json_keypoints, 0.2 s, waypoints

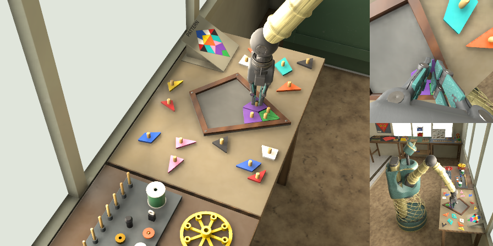R 589 -475 40, 1 1 -100, -100 -7 -1, 11. Base. Camera 523 787 1281, 16 -65 -74, -97 -23 -2
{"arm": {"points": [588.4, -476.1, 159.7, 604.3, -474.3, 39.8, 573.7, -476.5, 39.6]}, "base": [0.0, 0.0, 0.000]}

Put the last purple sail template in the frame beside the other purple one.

{"arm": {"points": [586.3, -474.3, 157.9, 600.3, -473.1, 37.9, 573.5, -475.0, 37.8]}}
